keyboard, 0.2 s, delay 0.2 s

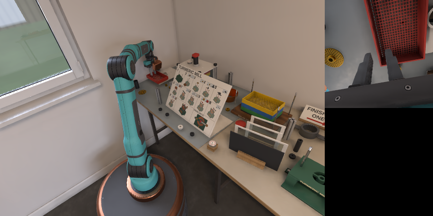R -179 651 1347, 1 100 -1, 79 0 61, 24. Base. Camera 754, -9 60 79, 99 15 0

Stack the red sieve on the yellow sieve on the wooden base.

> a1 f1 w1
